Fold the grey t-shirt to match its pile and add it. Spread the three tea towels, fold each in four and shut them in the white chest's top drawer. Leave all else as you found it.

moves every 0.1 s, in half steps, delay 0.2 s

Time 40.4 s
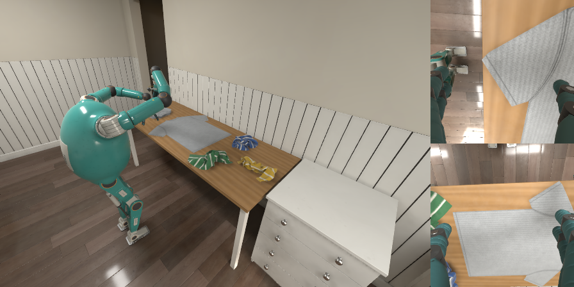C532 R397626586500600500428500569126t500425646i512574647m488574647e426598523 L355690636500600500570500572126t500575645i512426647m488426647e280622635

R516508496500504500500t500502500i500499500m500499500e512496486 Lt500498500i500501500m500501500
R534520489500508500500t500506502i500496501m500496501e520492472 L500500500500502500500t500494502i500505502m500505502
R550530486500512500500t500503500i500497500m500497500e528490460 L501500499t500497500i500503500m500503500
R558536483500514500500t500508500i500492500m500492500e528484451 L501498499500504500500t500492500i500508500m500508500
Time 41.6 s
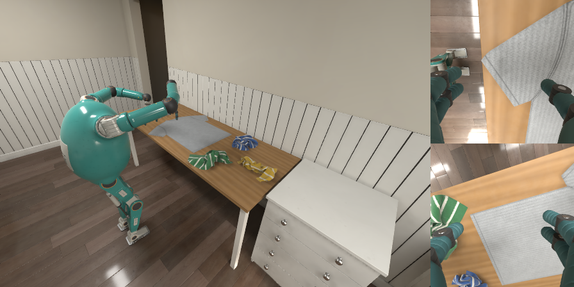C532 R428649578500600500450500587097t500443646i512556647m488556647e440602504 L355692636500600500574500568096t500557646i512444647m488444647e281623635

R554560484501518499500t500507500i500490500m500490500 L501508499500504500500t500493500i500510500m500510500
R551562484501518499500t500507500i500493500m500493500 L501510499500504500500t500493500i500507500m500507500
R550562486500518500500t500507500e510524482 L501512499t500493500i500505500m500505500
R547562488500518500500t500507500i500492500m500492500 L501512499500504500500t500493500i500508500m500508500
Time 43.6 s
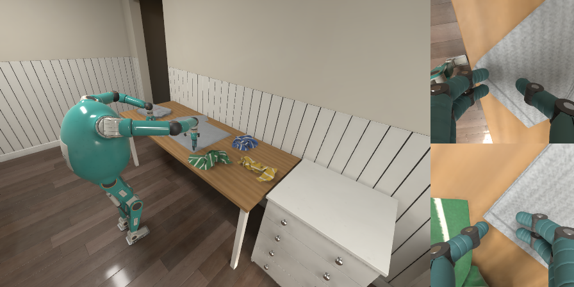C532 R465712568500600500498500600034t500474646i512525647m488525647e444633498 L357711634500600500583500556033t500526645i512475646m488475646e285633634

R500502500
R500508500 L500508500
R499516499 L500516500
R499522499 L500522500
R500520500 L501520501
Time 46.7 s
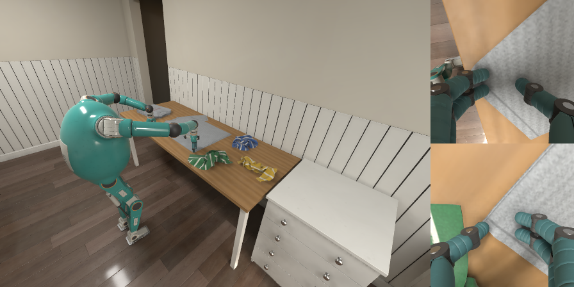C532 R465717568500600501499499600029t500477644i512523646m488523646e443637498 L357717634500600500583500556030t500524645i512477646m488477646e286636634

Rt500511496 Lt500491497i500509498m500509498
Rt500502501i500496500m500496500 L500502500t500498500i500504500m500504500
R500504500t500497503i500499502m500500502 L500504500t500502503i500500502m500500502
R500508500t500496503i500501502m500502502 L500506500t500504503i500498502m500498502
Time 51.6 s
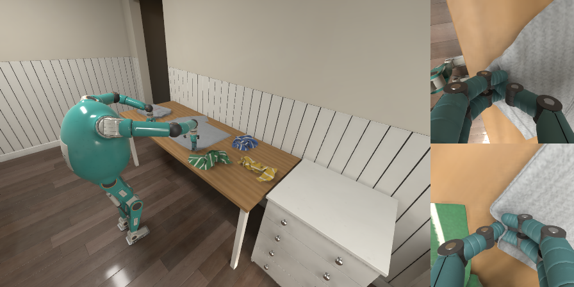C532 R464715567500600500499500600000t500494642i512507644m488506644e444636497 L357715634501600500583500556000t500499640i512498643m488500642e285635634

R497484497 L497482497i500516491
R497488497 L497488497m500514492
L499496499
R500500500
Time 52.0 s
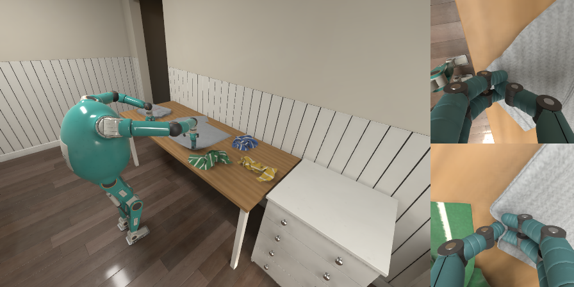C532 R464711566500600500499500600000t500494642i512507644m488506644e444634496 L356711633501600500583499556000t500499640i512499643m488500642e283633634

hold
R500500500 L500500500t500483489i500515492m500513493
Lt500489493i500510495m500508496
Lt500494497i500505498m500504499
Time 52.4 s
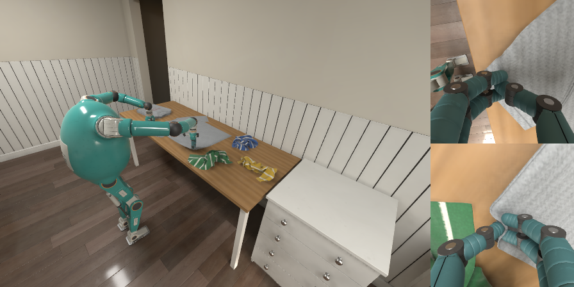C532 R463711566500600500499500600000t500494642i512507644m488506644e445633495 L356711633500600500583500556000t500499640i512499643m488500642e283632634

Lt500500499i500501500m500499501
Lt500506502i500496502m500495503
L500502500500502500500t500507502i500495502m500494502
L500502500500514500500t500507503i500495502m500493503
L500502500501530501500t500510503i500493502m500490503
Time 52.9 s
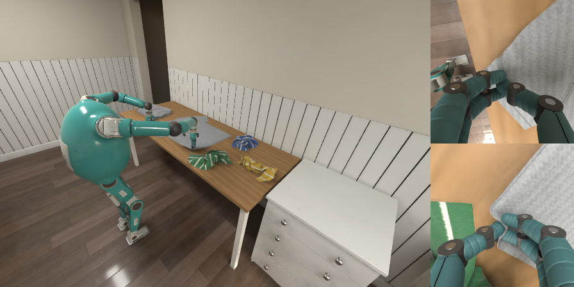C532 R463711566500600500499500600000t500494642i512507644m488506644e445633495 L356710633500600500583500556000t500502642i512496645m488498644e283632634

L499500499501538501500t500509502i500494501m500492502
L499500499500538500500t500507501i500494501m500493501
L500502500500538500500i500496500m500496500
L500502500500538500500t500503501i500496500m500497500
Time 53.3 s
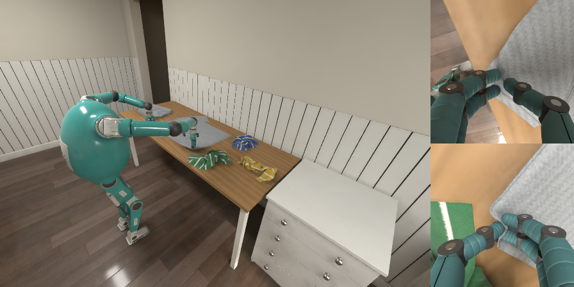C532 R463711566500600500499500600000t500494642i512507644m488506644e445633495 L356710633500600500593500536007t500513645i512489647m488488647e283632634

L500500500500536500500i500498500
L500500500500536500500t500503501i500497500m500497500
L500502500500538500500t500502500
L501502499500538500500t500503500i500497500m500497500
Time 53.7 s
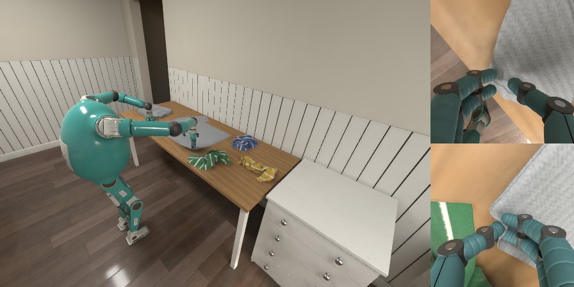C532 R463711566500600500499500600000t500494642i512507644m488506644e445633495 L356711633500600500600500509014t500516645i512485647m488485647e284632634

L501500499500538500500
L500500500500538500500t500502500i500497500m500498499
L499500499500538500500t500502500
L500500500500536500500t500502500i500497500m500498500
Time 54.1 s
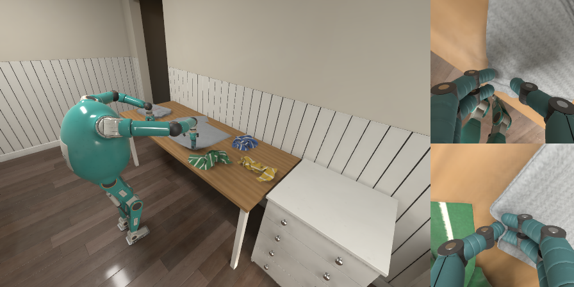C532 R463711566500600500499500600000t500494642i512507644m488506644e445633495 L356711633500600500599500484020t500519646i512482647m488482647e284632634

L500500500500536500500t500502500m500497500
L500500500500538500500t500503500i500497500m500497500
L500500500500538500500m500497500
L500500500500538500500t500503500i500498500m500497500
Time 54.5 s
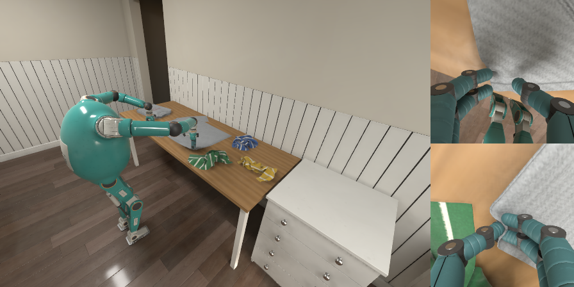C532 R463711566500600500499500600000t500494642i512507644m488506644e445633495 L356711633500600500589500454025t500521646i512479647m488480647e284631634

L500500500500538500500i500498500m500497500
L500500500501538499500t500503500i500497500m500497500
L500502500501538499500t500503500i500497500m500497500e503492500
L499502499500536500500
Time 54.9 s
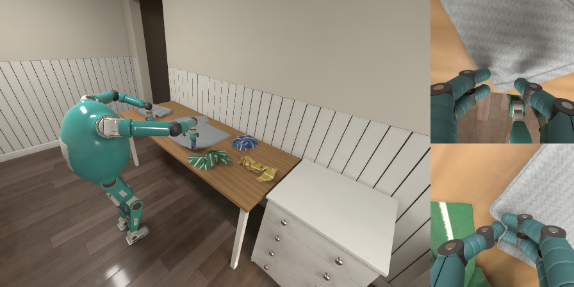C532 R463711566500600500499500600000t500494642i512507644m488506644e444633495 L356711633500600500572500430031t500525646i512477647m488476647e284631634

L500500500500536500500
L500502500501538501500
L500500500501538501500
L500500500500538500500
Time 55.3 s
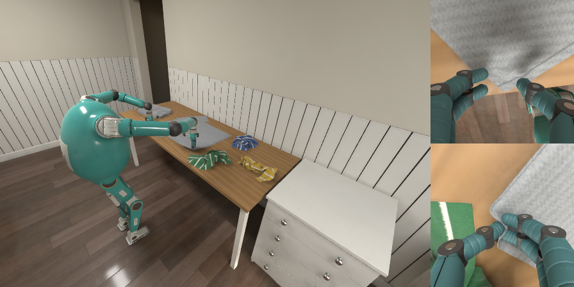C532 R463711566500600500499500600000t500494642i512507644m488506644e444633495 L356711633500600500549500413036t500527646i512474647m488474647e284630634

L499500499500538500500
L499500499500536500500
L500500500500536500500
L500500500500538500500
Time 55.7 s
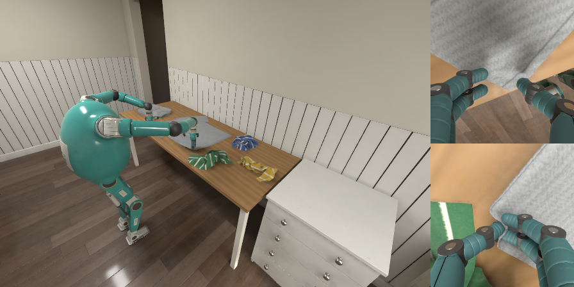C532 R463711566500600500499500600000t500494642i512507644m488506644e444633495 L356711633500600500526500403036t500527646i512474647m488474647e284630634

L500500500500538500500
L500500500500538500500
L500502500500538500500
L500502500500538500500
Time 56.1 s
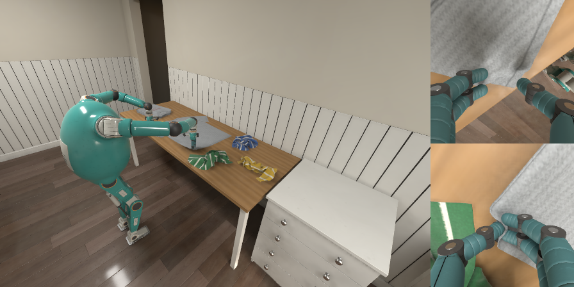C532 R463711566500600500499500600000t500494642i512507644m488506644e444633495 L356711633500600500495500400036t500527646i512474647m488474647e284630634

L500500500500536500500
L500500500500536500500
L500500500500538500500
L500500500500538500500
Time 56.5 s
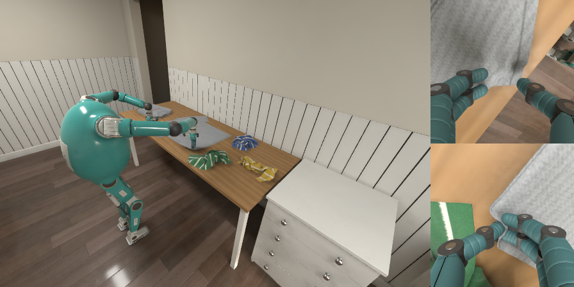C532 R463711566500600500499500600000t500494642i512507644m488506644e444633495 L356711633500600500470500405036t500527646i512474647m488474647e284630634

L501500499500538500500
L501500499500538500500
L500500500500538500500
L500500500500538500500
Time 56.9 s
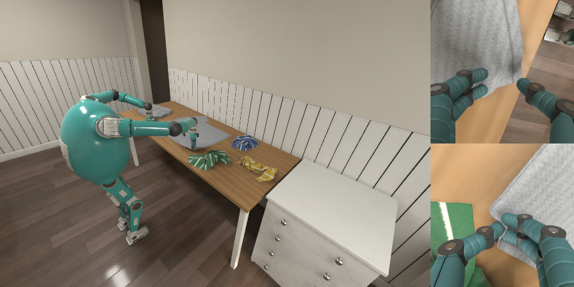C532 R463711566500600500499500600000t500494642i512507644m488506644e444633495 L356711633500600500441500419036t500527646i512474647m488474647e284630634

L500500500501536499500
L500500500501534499500e501492501
L499500499500524500500
hold
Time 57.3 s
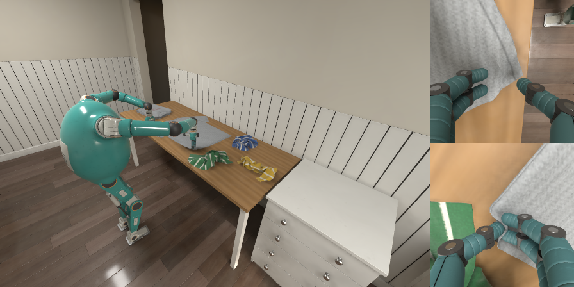C532 R463711566500600500499500600000t500494642i512507644m488506644e444633495 L356711633500600500423500436036t500527646i512474647m488474647e284629634

L500500500
hold
hold
L500506500
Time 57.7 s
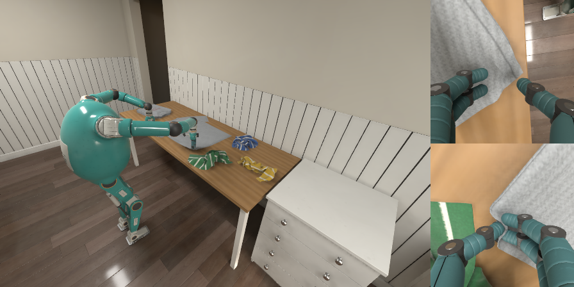C532 R463711566500600500499500600000t500494642i512507644m488506644e445633495 L356711633500600500417500444036t500527646i512474647m488474647e285628634

L501512499
L500516497
L500516497
L500516500
L500514500
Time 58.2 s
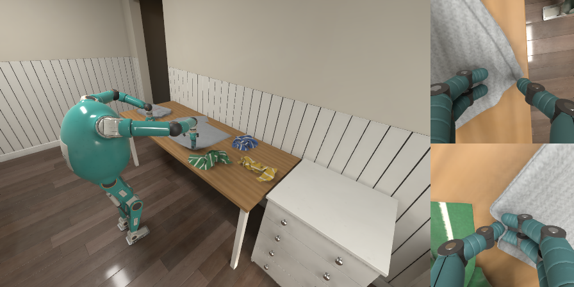C532 R463711566500600500499500600000t500494642i512507644m488506644e445633495 L356714632500600500417500444036t500527646i512474647m488474647e285630634

L501510499
hold
hold
hold
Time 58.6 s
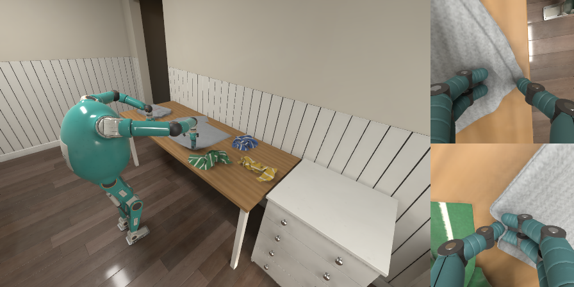C532 R463711566500600500499500600000t500494642i512507644m488506644e445633495 L356716632500600500417500444036t500527646i512474647m488474647e286631634

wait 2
L500504500
L500506500
L500508500
L500506500
L499508499i500499500
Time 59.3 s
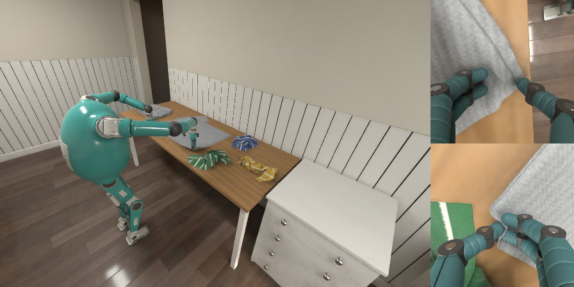C532 R463711566500600500499500600000t500494642i512507644m488506644e445633495 L356717632500600500417500444036t500527646i512474647m488474647e286632634

hold
Li500499500
hold
Li500499500
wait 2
Lt500497500i500501500m500501500
L499506499t500491498i500506499m500506499
Lt500485495i500511497m500511497
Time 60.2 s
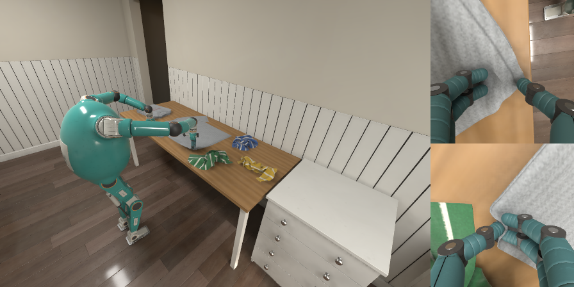C532 R463711566500600500499500600000t500494642i512507644m488506644e444633495 L356717632500600500417500444036t500527645i512474646m488474646e286632634

Lt500485495i500512497m500512497
Lt500487496i500512497m500512497
Lt500495499i500507499m500507499
L499504501t500500502i500502501m500503501
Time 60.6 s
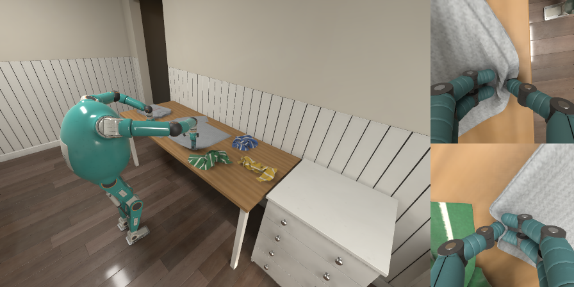C532 R463711566500600500499500600000t500494642i512507644m488506644e445633495 L356718632500600500417500444008t500511641i512486644m488485644e286632634

Lt500503503i500499502m500499502
L500506500t500504503i500498502
Lm500498502
Lt500503502m500497502
Lt500504502i500497502
hold
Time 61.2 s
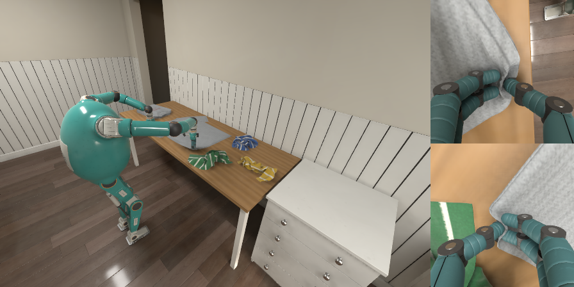C532 R463711566500600500499500600000t500494642i512507644m488506644e444633495 L356718632501600500417500444005t500511643i512489644m488489644e286632634

Lt500506502i500495502m500495502
L497506500t500508502i500493502m500493502
Lt500509502i500492502m500492502
Lt500508502i500492502m500492502
L499506501t500507502i500493502m500493502
Lt500501501i500499501m500498501
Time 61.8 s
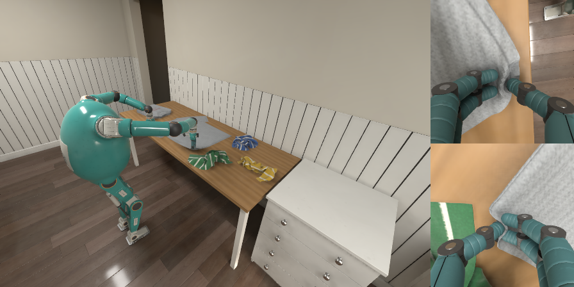C532 R463711566500600500499500600000t500494642i512507644m488506644e445633495 L356718632501600500417500444014t500516644i512485645m488485645e286632634

L500506500t500495499i500504499m500503499
Lt500489497i500508498m500508498
L497504500t500486495i500511497m500511497
L497504500t500484493i500513496m500513496
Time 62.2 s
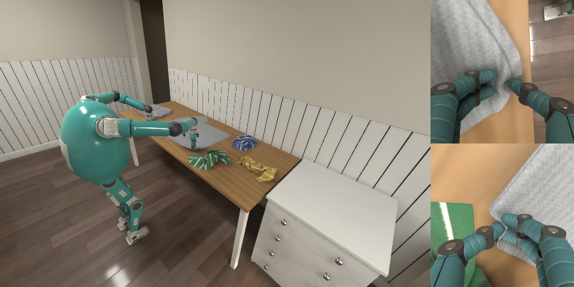C532 R463711566500600500499500600000t500494642i512507644m488506644e445633495 L356718632500600500417500444011t500514643i512486645m488486645e286632634

Lt500490496
L500504500t500496499i500505499m500506499
Lt500499501i500502500m500503500
L500506500t500501502i500500501m500501501
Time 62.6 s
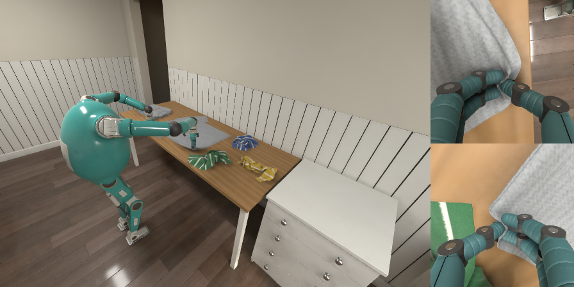C532 R463711566500600500499500600000t500494642i512507644m488506644e445633495 L356718632500600500417500444000t500506641i512493644m488492644e286632634

Lt500502502i500499501m500500501
Lt500502501m500499501
Lt500503501i500498501
Lm500498501
Lt500504502i500497502m500497502
L499506499t500503502
Lt500497499i500501500m500501500
L499506499t500491496i500506498m500506498
Lt500490496i500507498m500507498
Lt500485492i500512495m500511495
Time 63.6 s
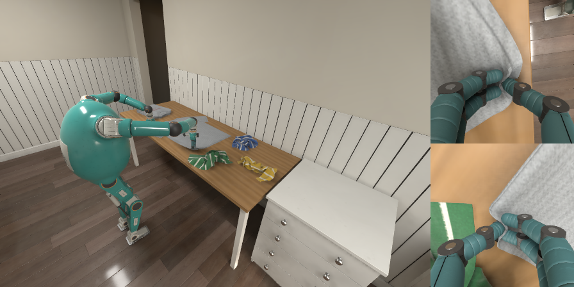C532 R463711566500600500499500600000t500494642i512507644m488506644e445633495 L356718632501600500417500444000t500508643i512493645m488492645e286632634

L497504500t500478486i500518491m500518491
Lt500477485i500519490m500519490
hold
hold
hold
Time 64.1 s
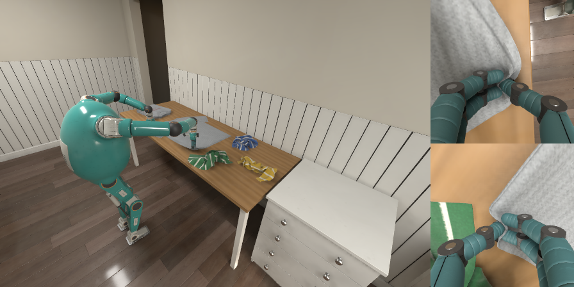C532 R463711566500600500499500600000t500494642i512507644m488506644e445633495 L356718632501600500417500444000t500506642i512494644m488493644e286632634

L499498499
L496494498
L496486498
L496480498
L497476497
L497478497
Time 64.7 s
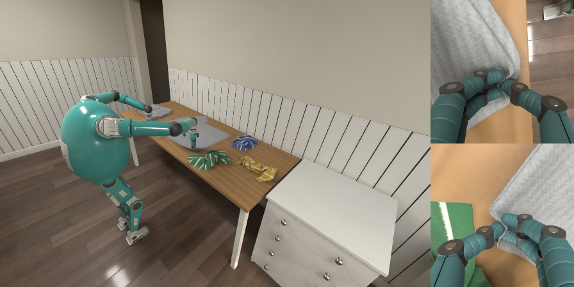C532 R463711566500600500499500600000t500494642i512507644m488506644e445633495 L355716632500600500417500444000t500506642i512494644m488494644e285631634

L499482499
L499490499
hold
L499500501
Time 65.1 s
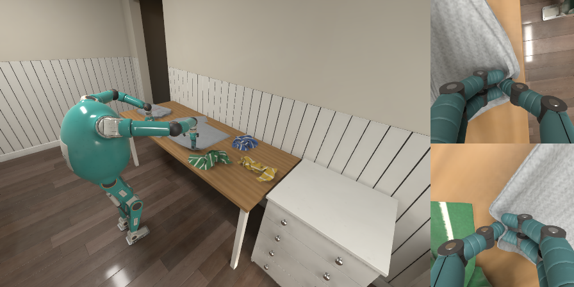C532 R463711566500600500499500600000t500494642i512507644m488506644e445633495 L355712632500600500417500444000t500506642i512494644m488494644e284629634

hold
L500500500
hold
hold
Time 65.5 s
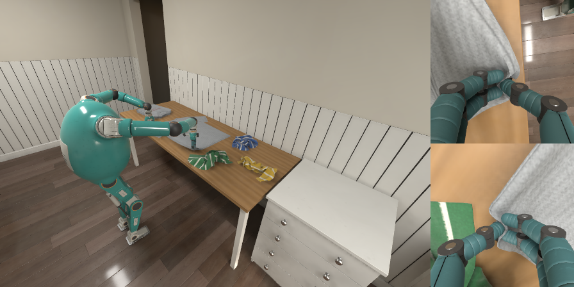C532 R463711566500600500499500600000t500494642i512507644m488506644e445633495 L355711632500600500417500444000t500506642i512494644m488494644e284628635

hold
R490500498 L489500497
R477500497 L477500497500500503500
R466500494 L466500496
R459502492 L458500493497500503500
R455502491 L455502491497500503500
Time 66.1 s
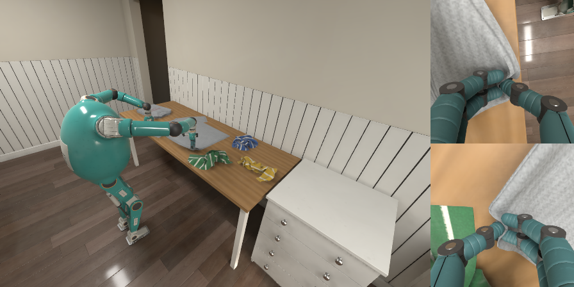C532 R461711566500600500499500600000t500494642i512507644m488506644e445633494 L353711631500600500417500444000t500506642i512494644m488494644e282628635

R454500489 L454500489497500503500
R455500485 L455500485497500503500
R457502481 L457500481496500504500
R461502476 L461500476
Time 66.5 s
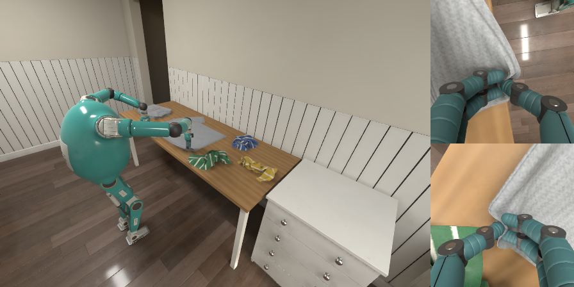C532 R452711564500600501499499600000t500494642i512507644m488506644e446633491 L343711629498600498417497444000t500506642i512494644m488494644e274626634

R464500474 L465500472496500504500
R467500471 L467502471496500504500
R468500470e505490479 L467502471496500504500
R467500468 L465500470
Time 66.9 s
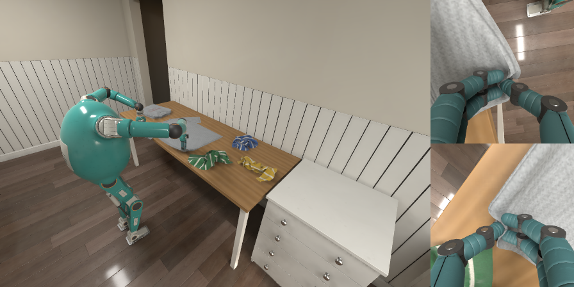C532 R443711559500600501499499600000t500494642i512507644m488506644e447632486 L335711625496600496417494444000t500506642i512494644m488494644e268625633

R464500468 L467500468497500503500
R465502467499500501500 L467500468496500504500
R467502468 L468500467496500504500
R467500465 L465500467496500504500
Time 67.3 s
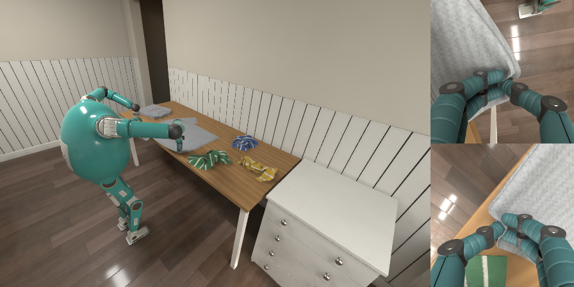C532 R436711552500600501499499600000t500494642i512507644m488506644e448630481 L327711618493600493417491444000t500506642i512494644m488494644e263623632

R464500465 L465500467496500504500
R465500467 L465500467496500504500m500518491e485490495
R465500467 L467502465496500504500e485490495
R470500468 L470500468
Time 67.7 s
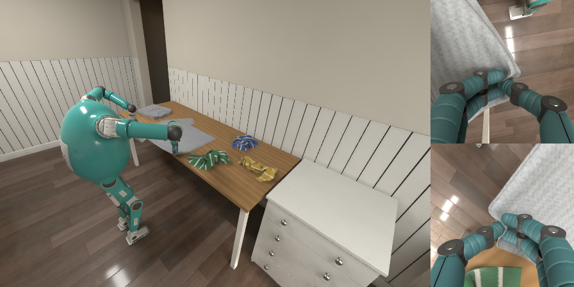C532 R428711545500600500499500600000t500494642i512507644m488506644e448630475 L320711610491599490418487445000t500506642i512494644m488494644e258623631

R474500473 L471500472498500504500
R478502477 L476502478
R485500484 L485500484499500501500
R492500491 L492500491
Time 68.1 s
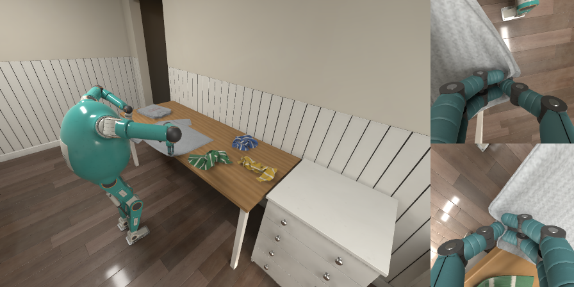C532 R421711537500600500499500600000t500494642i512507644m488506644e449630470 L312711603488599488418483445000t500506642i512494644m488494644e255621630

L497500497499500501500
hold
hold
L500500500
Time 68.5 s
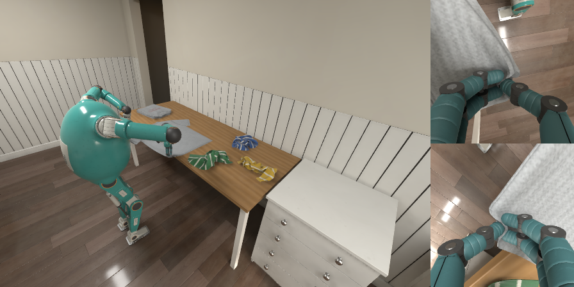C532 R419711536500600500499500600000t500494642i512507644m488506644e449630470 L311711601487598488418483445000t500506642i512494644m488494644e254621630

hold
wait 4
R500494500500506500500 L501486501
R501490501501512499500 L503470503501498499500
R503484503501516499500 L506456506
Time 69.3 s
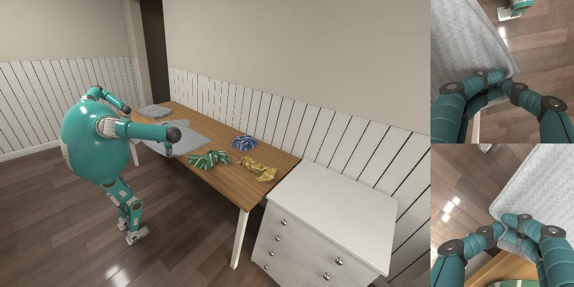C532 R419711536500600500499500600000t500494642i512507644m488506644e449630470 L311711601487598487418482445000t500506642i512494644m488494644e254621630

R503482503499522499500 L508450509
R506480506499524499500 L514446514501498499500
R508480509500526500500 L519446520500496497500
R510480510500526500500e501484504 L525448526501494499500
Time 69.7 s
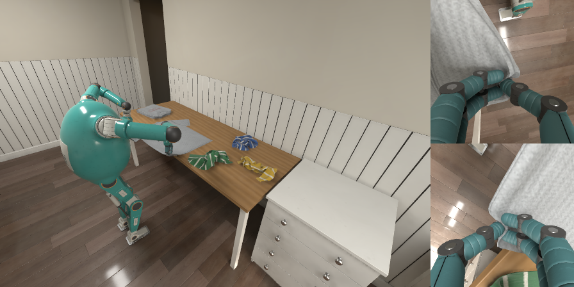C532 R420707537501600500515500599000t500494642i512507644m488506644e449628470 L313699604489599489419484444000t500506642i512494644m488494644e252615629

R511482512500526500500 L529450530501494499500
R514486514500524500500 L533456535503494500500
R515486516500524500500 L534462539503492500500
R515488516500524500500 L539468540503492497500
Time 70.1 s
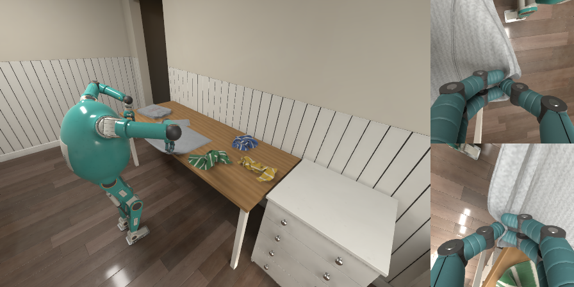C532 R423703539500600500534500594000t500494642i512507644m488505644e449626471 L319689610490599490421486440000t500506642i512494644m488494644e254611629

R517490517501522499500 L540470542503492497500e524492508
R517494517501522499500 L541476543504492499500e531492509
R517496517500522500500 L541484543504492499500
R518496519500522500500 L543488545504492499500
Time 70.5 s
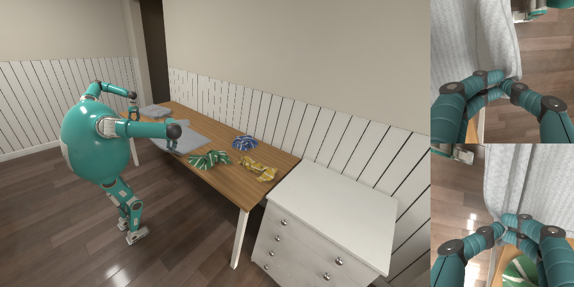C532 R426701543501600500550500587000t500494642i512507644m488505644e449625473 L328682619492599491425488435000t500506642i512494644m488494644e259610630

R518498519500522500500 L541490546503490497500
R518498519500520500500 L543492548503490497500
R518498519501520499500 L543496548504492499500
R518502519501522499500 L544502546504492499500
